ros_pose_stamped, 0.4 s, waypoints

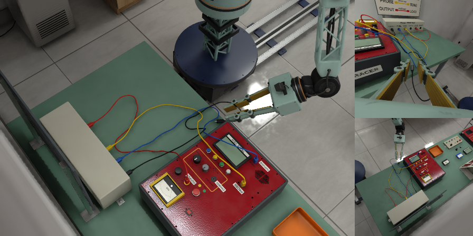R 533 599 65, 71 -50 -50, -57 -82 0, 28. Base. Camera 1180 1069 1356, -32 -39 -87, -78 63 1
pose: {position: {x: 0.5333, y: 0.5990, z: 0.0654}, orientation: {x: 0.826, y: -0.261, z: 0.478, w: 0.149}}
gripper: {position: 0.0280}
base: {forward: 0.0000, left: 0.0000, turn_left: 0.000}

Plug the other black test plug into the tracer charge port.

pose: {position: {x: 0.5447, y: 0.5928, z: 0.0257}, orientation: {x: 0.793, y: -0.205, z: 0.556, w: 0.144}}
gripper: {position: 0.0210}
